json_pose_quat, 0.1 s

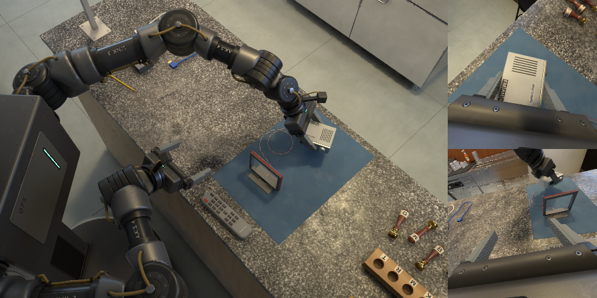R 450 153 1011, 58 67 -47, 76 -66 0, 110. L 800 295 929, 58 -20 -79, -32 -95 0, 75. Camera 597 -343 1957, -6 49 -87, 100 7 -3
{"right": {"position": [0.450, 0.153, 1.011], "rotation": [0.213, -0.780, -0.357, -0.468], "gripper": 0.110}, "left": {"position": [0.800, 0.295, 0.929], "rotation": [0.054, 0.934, -0.151, 0.318], "gripper": 0.075}}

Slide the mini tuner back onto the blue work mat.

{"right": {"position": [0.449, 0.153, 1.012], "rotation": [0.214, -0.779, -0.356, -0.469]}, "left": {"position": [0.837, 0.275, 0.918], "rotation": [0.045, 0.936, -0.130, 0.323], "gripper": 0.065}}
